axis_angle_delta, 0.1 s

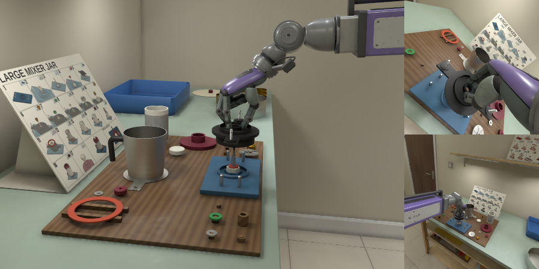R 655 4 148, 0 0 -100, 98 17 0, 19, tips 15 30 121, 24 65 123, 5 63 122, -8 29 64, -17 31 56. Base. Camera 600 928 406, 14 -94 -30, -99 -15 2

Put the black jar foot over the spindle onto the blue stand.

position: 0.1 0.2 -0.3; rotation: -0.01 0.02 1.00 2.5; gripper: 0.4; thumb: 0.3 2.8 -1.3; index: -0.3 -1.7 -0.5; middle: 0.0 -1.5 -0.7; ring: 0.0 0.0 -0.1; little: 0.1 0.0 0.2
base: 0.0 0.0 0.0
